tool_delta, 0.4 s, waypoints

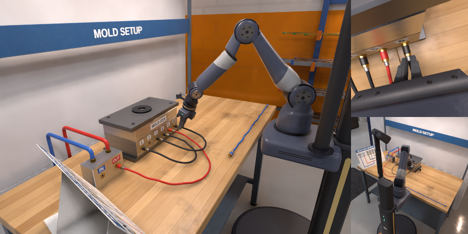R 16 530 1130, -31 93 21, 53 -1 85, 10. Base. Camera 588, -1 39 92, 100 3 0

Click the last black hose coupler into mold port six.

R507499502501502500491 B500500500
